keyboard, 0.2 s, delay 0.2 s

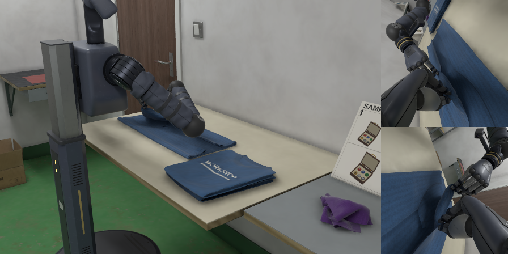R -134 614 2013, 16 88 45, -82 -14 56, 0, tips 14 42 125, 20 52 126, 4 46 125, -13 47 122, -28 49 109. L -250 590 2086, 29 93 24, -65 0 76, 0, tips 14 -42 125, 21 -54 127, 5 -47 124, -12 -47 122, -28 -49 109. Base. Camera 1489, -1 32 95, 100 2 0

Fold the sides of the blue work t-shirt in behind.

R> d9 r11 w7 L> d11 r17 w9
